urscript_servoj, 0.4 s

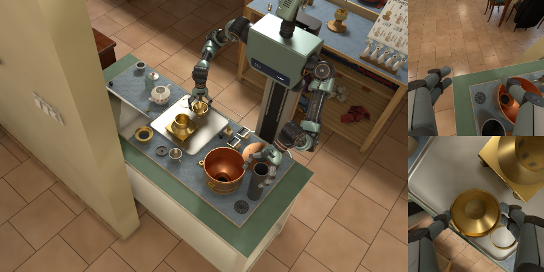R joints -26 41 134 39 -90 73, 310 -291 73, 12 12 -99, 70 -71 0, 82, tips 0 -52 146, 12 47 147, -12 48 147. L joints 43 18 104 29 -101 86, 663 281 386, 69 -18 -70, -25 -97 0, 89, tips 0 54 146, 12 -52 147, -12 -52 147. Torso joints 739. Base. Camera 1421 590 1664, -48 -37 -80, -64 77 4
servoj([-0.4499, 0.7159, 2.3388, 0.6885, -1.5660, 1.2762]) # right
rq_move(89) # right
set_thumb([0.000, -0.052, 0.146]) # right
set_index([0.012, 0.047, 0.147]) # right
set_middle([-0.012, 0.048, 0.147]) # right
servoj([0.7503, 0.3151, 1.8090, 0.5033, -1.7562, 1.4941]) # left
rq_move(75) # left
set_thumb([0.000, 0.054, 0.146]) # left
set_index([0.012, -0.052, 0.147]) # left
set_middle([-0.012, -0.052, 0.147]) # left
set_torso([0.739])
set_base([0.000, 0.000, 0.0000])

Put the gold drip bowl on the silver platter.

servoj([-0.4521, 0.7174, 2.3347, 0.6889, -1.5601, 1.2743]) # right
rq_move(119) # right
set_thumb([0.000, -0.036, 0.145]) # right
set_index([0.012, 0.036, 0.146]) # right
set_middle([-0.012, 0.035, 0.146]) # right
set_base([0.000, 0.000, 0.0003])
